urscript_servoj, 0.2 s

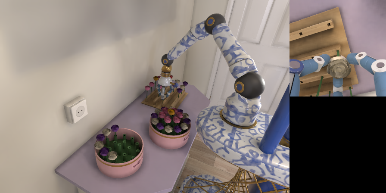R joints 40 49 27 99 -32 39 -41, 513 -168 99, 1 0 -100, 71 71 1, 33, tips 0 -23 146, 22 13 147, -21 13 147. Torso joints 583. Base. Camera 96 815 725, 43 -74 -52, -86 -51 3
servoj([0.6983, 0.8532, 0.4632, 1.7311, -0.5508, 0.6861, -0.7210])
rq_move(195)
set_thumb([0.000, -0.023, 0.146])
set_index([0.022, 0.013, 0.147])
set_middle([-0.021, 0.013, 0.147])
set_torso([0.583])
set_base([0.000, 0.000, 0.0000])

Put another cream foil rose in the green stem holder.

servoj([0.6981, 0.8524, 0.4631, 1.7323, -0.5512, 0.6856, -0.7205])
rq_move(223)
set_thumb([0.000, -0.019, 0.145])
set_index([0.017, 0.010, 0.145])
set_middle([-0.016, 0.010, 0.145])
